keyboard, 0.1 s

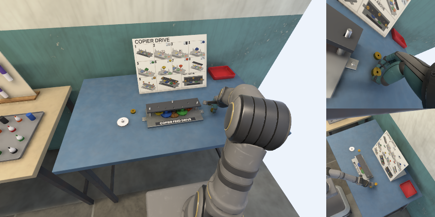R 269 561 523, 0 100 0, 28 0 96, 19, tips 13 22 104, 20 55 105, 6 53 105. Base. Head -9 47. Camera 573, 0 73 69, 100 0 0

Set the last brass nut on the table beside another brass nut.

> x14 thumb -1 -6 1 index 1 4 1 middle 0 3 1
